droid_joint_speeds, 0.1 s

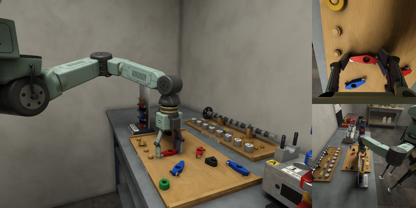R joints -24 106 98 115 78 77 -160, 600 -239 29, 0 0 -100, 95 -31 0, 76. Torso joints 617. Base. Camera 138 -583 327, 73 65 -21, 66 -75 0

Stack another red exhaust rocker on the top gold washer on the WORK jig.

[-0.05, 0.12, -0.20, -0.02, -0.20, 0.14, 0.14, 0.40, 0.000, 0.000, 0.000, 0.00]
